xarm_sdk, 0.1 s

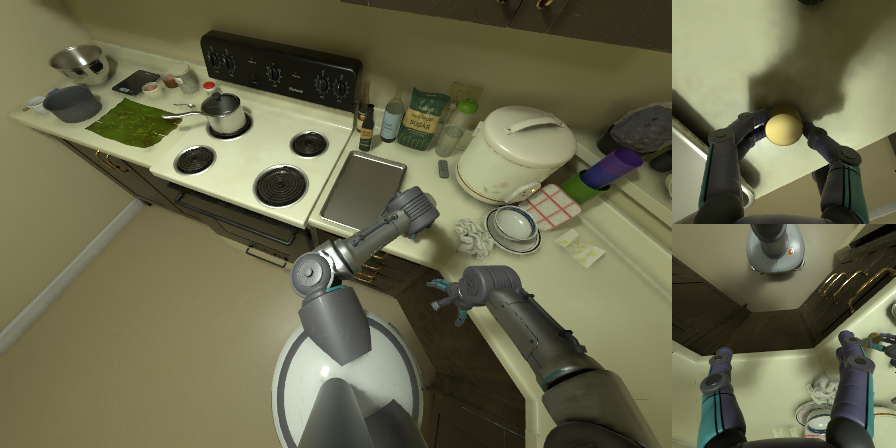R 273 41 224, 0 0 -100, 0 100 0, 83, tips 0 -50 96, 8 49 97, -8 49 97. L 395 296 15, 10 1 -99, 10 -99 0, 25, tips 0 19 96, 8 -17 97, -8 -17 97. Camera 7 60 765, 19 44 -88, 92 -40 0
right.set_servo_cartesian([272.9, 40.5, 224.4, 180.0, 0.0, -179.9])
right.set_gripper_position(850)
right.move_thumb(0.0, -49.8, 96.1)
right.move_index(7.6, 49.0, 96.9)
right.move_middle(-7.6, 49.0, 96.9)
left.set_servo_cartesian([395.3, 295.7, 15.2, -179.8, -5.8, 5.8])
left.set_gripper_position(256)
left.move_thumb(0.0, 18.9, 95.9)
left.move_index(7.6, -17.4, 96.9)
left.move_middle(-7.6, -17.4, 96.9)

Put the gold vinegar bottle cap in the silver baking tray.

right.set_servo_cartesian([272.8, 40.6, 224.4, 180.0, 0.0, -179.9])
left.set_servo_cartesian([393.2, 298.0, 24.8, -179.8, -5.8, 5.8])
left.set_gripper_position(80)
left.move_thumb(0.0, 4.8, 90.9)
left.move_index(7.6, -7.8, 93.8)
left.move_middle(-7.6, -7.8, 93.8)
